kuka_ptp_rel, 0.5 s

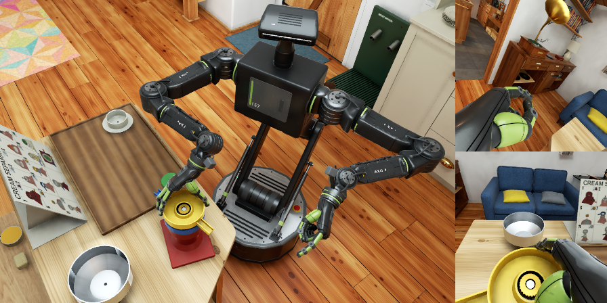R joints 91 21 -86 98 45 -91 131, 585 -31 960, 37 36 -86, 70 -72 0, 96, tips 16 -25 117, 22 117 118, 4 115 121, -12 113 118, -28 108 100. L joints 81 85 -81 128 30 -42 140, 519 298 1019, 64 -63 -43, -70 -71 0, 0, tips 32 -78 94, 29 -110 121, 6 -40 64, -10 -37 59, -22 -38 54. Torso joints 335. Base. Camera 1061 375 1965, -57 -31 -76, -52 85 3

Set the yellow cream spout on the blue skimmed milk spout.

R: PTP_REL {A1 -0.82, A2 -0.04, A3 -0.39, A4 -0.12, A5 -0.83, A6 0.50, A7 0.32}
L: PTP_REL {A1 0.00, A2 -0.05, A3 0.00, A4 -0.04, A5 0.01, A6 -0.02, A7 -0.01}
